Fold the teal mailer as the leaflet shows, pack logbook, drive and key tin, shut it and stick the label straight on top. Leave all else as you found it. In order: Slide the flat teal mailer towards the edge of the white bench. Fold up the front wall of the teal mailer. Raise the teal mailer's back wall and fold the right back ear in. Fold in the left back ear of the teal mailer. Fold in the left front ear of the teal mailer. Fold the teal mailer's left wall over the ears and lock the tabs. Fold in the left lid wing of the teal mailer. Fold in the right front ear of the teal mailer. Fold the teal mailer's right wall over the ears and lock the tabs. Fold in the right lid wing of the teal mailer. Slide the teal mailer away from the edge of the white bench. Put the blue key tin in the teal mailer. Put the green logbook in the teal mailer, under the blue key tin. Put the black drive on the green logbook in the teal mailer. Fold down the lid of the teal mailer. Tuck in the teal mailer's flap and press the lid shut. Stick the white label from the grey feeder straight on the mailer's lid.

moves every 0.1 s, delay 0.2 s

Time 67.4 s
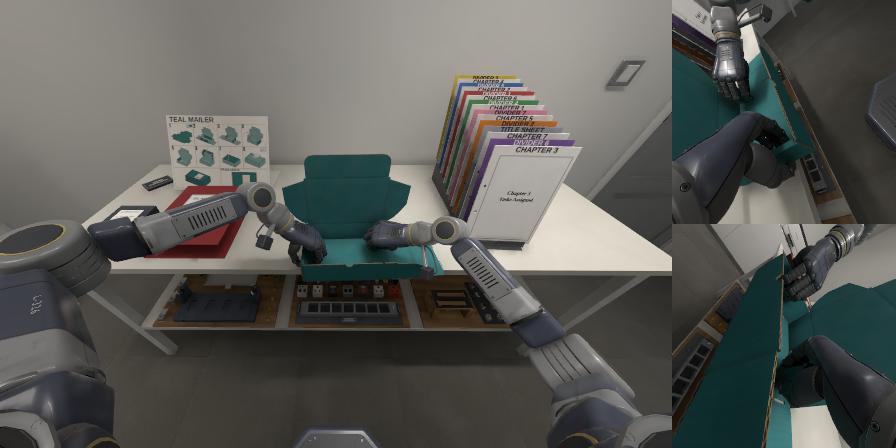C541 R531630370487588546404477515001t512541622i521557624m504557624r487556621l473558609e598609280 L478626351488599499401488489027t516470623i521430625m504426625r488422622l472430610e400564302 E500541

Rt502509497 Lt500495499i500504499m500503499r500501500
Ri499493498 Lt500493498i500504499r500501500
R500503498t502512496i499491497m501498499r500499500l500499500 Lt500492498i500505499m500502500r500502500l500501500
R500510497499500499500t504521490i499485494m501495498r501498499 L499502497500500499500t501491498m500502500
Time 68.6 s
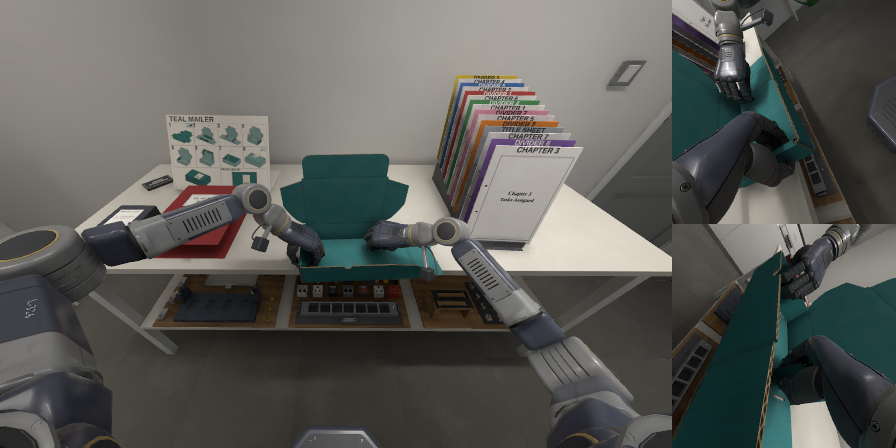C541 R531631370486587547404476515000t513545621i521558624m504556624r488554620l472555609e598611279 L477626350492600499401492489021t515467623i521432625m504430625r488428621l473434609e399566300 E500541

L499496500500500499500t503484494i500514496m500507497r500501500l500501500
Lt502483494i499515496m500508497
Lt503482493r500502500
Lt503481493i499516496l500501500
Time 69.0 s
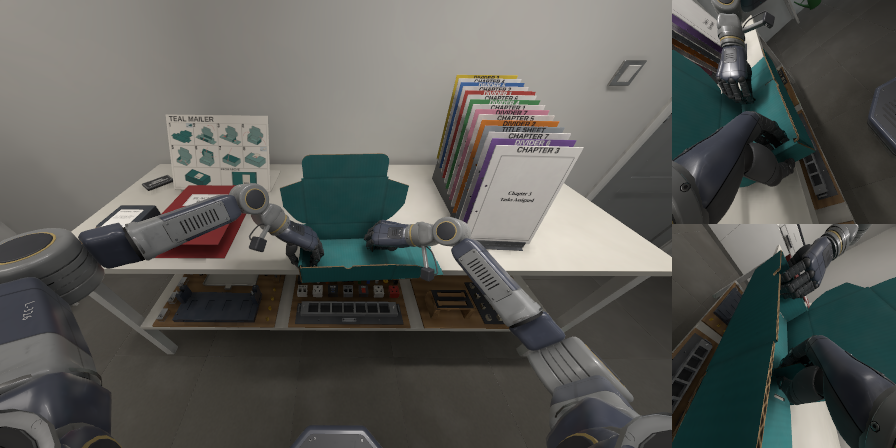C541 R530631370485587547404476515000t513545621i521558624m504556624r488554620l472555609e598611279 L477626350493600499401493489020t516466623i521432625m504431625r488429621l472435609e398566299 E500541

Lt503479492i500517495m500508498r500502500
hold
Lt503477490i499518494m500509497r500502500l500502500
L499497500t504475490i499519494m500510497r500502500
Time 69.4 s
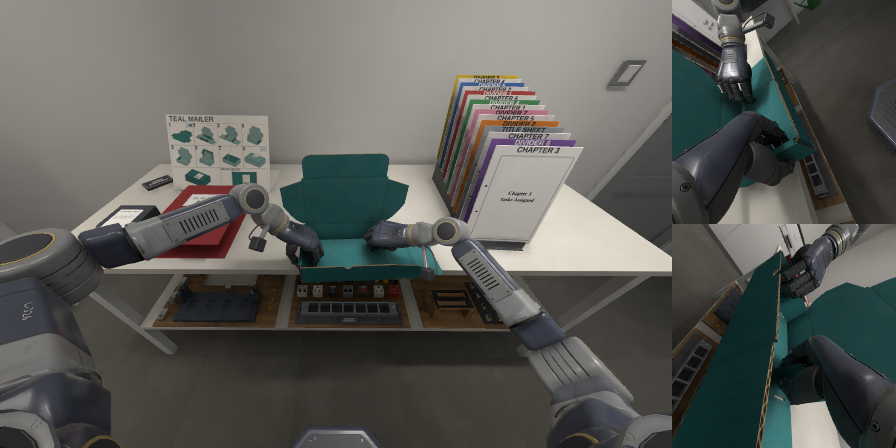C541 R531631370485587547404476515000t513545621i521558624m504556624r488554620l472555609e598611279 L477626350493600499401493489019t516466623i522433626m504431625r488431621l472435609e398566299 E500541

L499496500
Lt504474488i499520493m501510496r500503500l500502500
L500495500t504473487i499520493m501510496
Lt504472487i499520493r500503500l500503500
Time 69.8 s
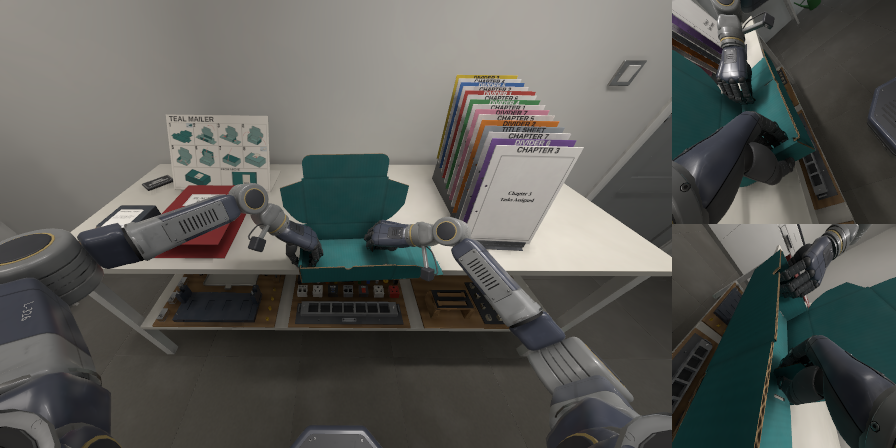C541 R531631370486587547404476515000t513545621i521558624m504556624r488554620l472555609e598611279 L477625350493600500401493489014t516464623i521435625m504434625r488433621l472436609e398566299 E500541

hold
L502497501m500507498r500503499l501503499
Lt503475487i499515494r500503499l501504499
hold
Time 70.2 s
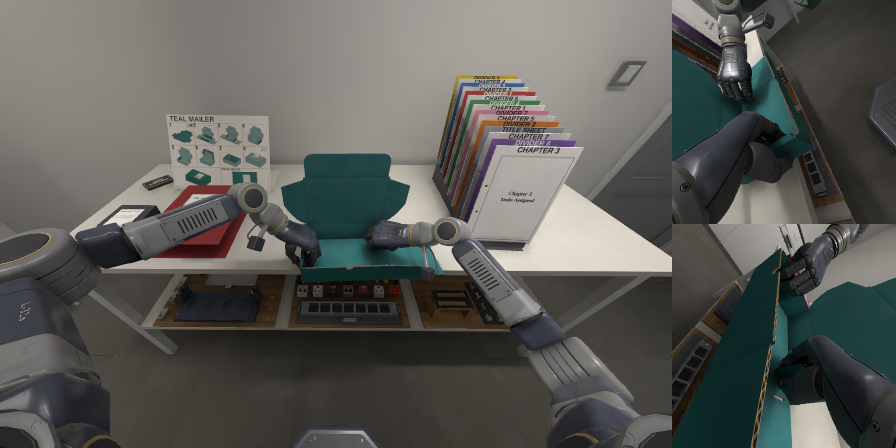C541 R531630370486587547404476515000t513545621i521558624m504556624r488554620l472555609e599611280 L476625350493600499401493489005t517460622i522441624m504439623r488436621l473438609e398566299 E500541

R500521496t505522489i499485495l500499500 L503497502494499499500t502477489i499513495m500503499r500501500l500502500
R500519496t505520490i499486495m500494497r500499500e497504499 L503496503485498498500t502479491i498512496m500503500e515501512
R500517496t505519492i499487496m500495498 L504496504480497498500t502481491i498511496m500502500
R500515497t505518492e500499500 L504496504478497499500t502481492i499510497l500503499
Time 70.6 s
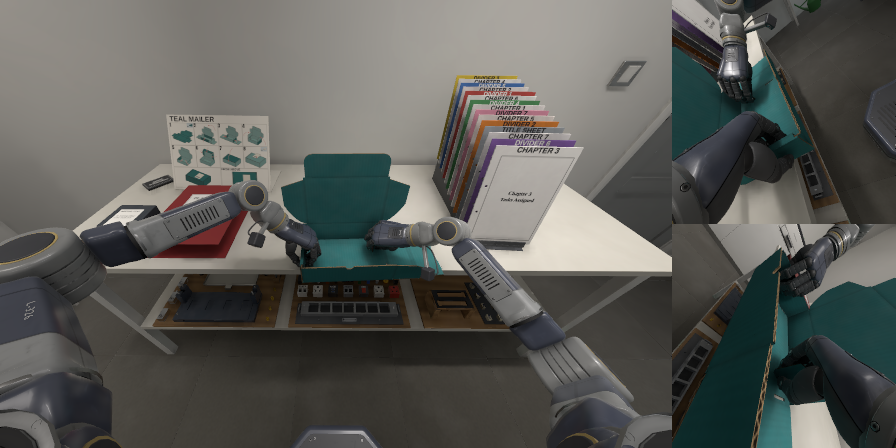C541 R531630370486587547404476515000t513544621i520558624m504556624r488555621l472555609e599610280 L477625350494599489401493489005t517460623i521442624m504440623r488438620l473439609e401566301 E500541

R500513497t505517492m501495498 L503497505478497499500t502481492i500509497m500501500
R500511498t505517492l501499500 L503498505478497498500t502481492i500508497
R499510498t505517493i501487496 L503499505478497498500l499501500
R500508498 L503499505478497498500i499506497m500499500
